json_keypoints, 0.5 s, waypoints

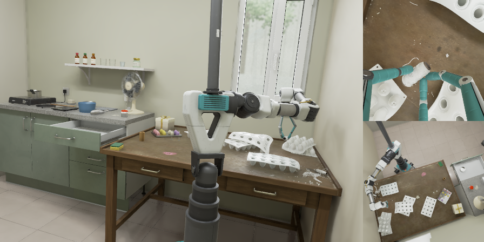R 390 -731 145, -5 -7 -100, 63 77 -9, 18, tips 0 -29 200, 5 8 199, -7 4 197. Base. Camera -1064 478 509, 94 -30 -17, -30 -95 7
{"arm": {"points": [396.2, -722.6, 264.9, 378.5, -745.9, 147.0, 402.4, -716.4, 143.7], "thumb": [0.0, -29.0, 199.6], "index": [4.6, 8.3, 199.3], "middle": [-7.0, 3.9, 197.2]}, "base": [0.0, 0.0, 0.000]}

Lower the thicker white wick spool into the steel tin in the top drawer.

{"arm": {"points": [436.6, -674.6, 267.3, 429.1, -684.0, 147.3, 443.2, -665.3, 147.2], "thumb": [0.0, -22.1, 198.1], "index": [-0.7, -0.3, 196.2], "middle": [-6.0, 3.1, 197.2]}, "base": [-0.1, 0.1, 0.000]}
